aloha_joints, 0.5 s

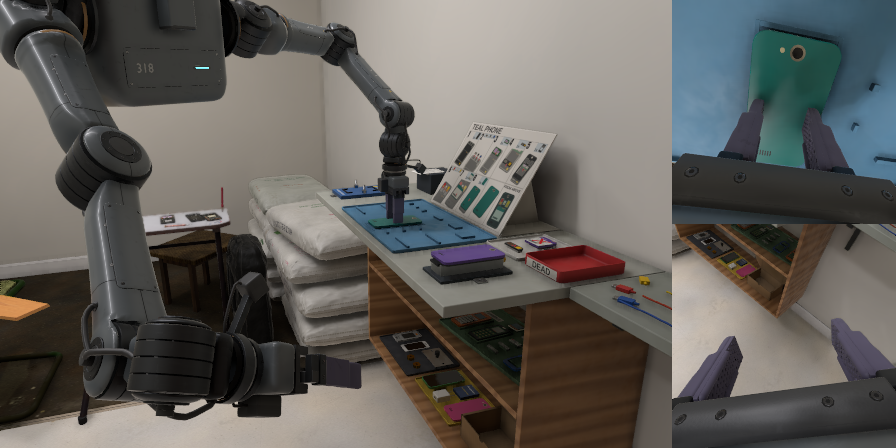R joints 46 3 78 28 -62 -97 86, 592 -241 60, 14 84 -52, 92 8 37, 94. L joints 43 89 -86 100 -47 -7 -33, 273 555 26, 0 0 -100, 77 -64 0, 42. Torso joints 538. Base. Camera 918 -653 412, -55 78 -28, 82 57 -3
[0.756, 1.559, -1.507, 1.740, -0.826, -0.123, -0.568, 0.45, 0.811, 0.054, 1.366, 0.486, -1.080, -1.688, 1.494, 1.00, 0.538, 0.000, 0.000, 0.000]

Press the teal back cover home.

[0.846, 1.762, -1.621, 2.122, -0.670, -0.547, -0.508, 0.91, 0.813, 0.053, 1.371, 0.489, -1.089, -1.694, 1.502, 1.00, 0.536, 0.000, 0.000, 0.000]
